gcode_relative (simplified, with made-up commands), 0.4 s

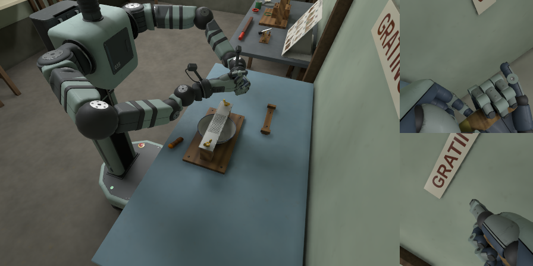R 570 28 350, 19 94 27, 98 -17 -12, 0, tips 47 84 66, 19 43 61, 4 40 60, -10 45 71. L 571 -6 293, -38 -90 21, -90 41 13, 10, tips 12 -23 104, 13 -53 105, 6 -37 55, -8 -36 49. Base. Camera 674 -624 751, -22 62 -75, 94 34 1

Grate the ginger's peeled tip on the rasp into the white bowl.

T1 M100 (index) 0.0 -0.7 -1.0
T1 M100 (middle) 0.0 -1.0 -1.5
T1 M100 (ring) 0.0 -2.9 -4.5
T2 G91 G1 X0.0 Y0.0 Z0.0 A0.0 B0.0 C0.0 S10.8
T2 M100 (thumb) -1.9 8.7 1.8
T2 M100 (index) -0.9 -7.4 1.7
